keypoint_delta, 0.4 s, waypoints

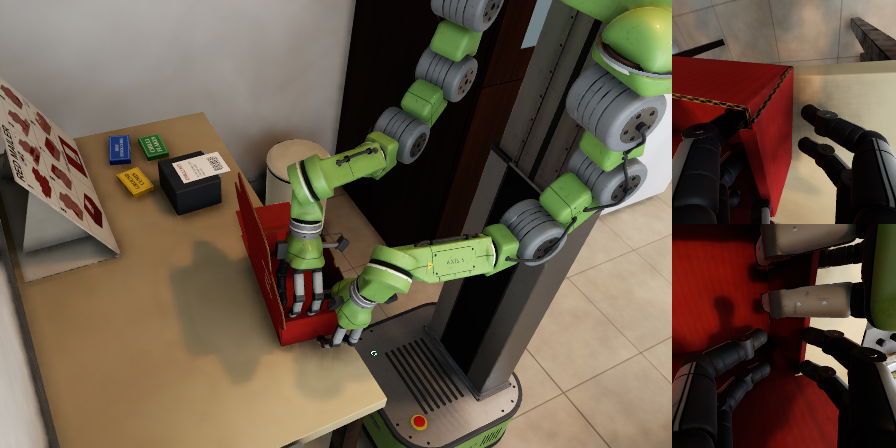R 30 974 763, -2 93 -37, 37 -34 -86, 31, tips 18 -23 146, 18 25 146, -18 23 146, -18 -22 146. L 94 1029 755, -34 92 18, 29 28 -92, 31, tips 18 23 146, 18 -24 147, -18 -25 147, -18 23 146. Base. Camera 1062, 8 70 71, 99 -11 0

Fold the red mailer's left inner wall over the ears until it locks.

R503523503500498501489513526i500467489m500500500r500500500 L496502499500499504503502496t500500499i500502500m500501500r500500499
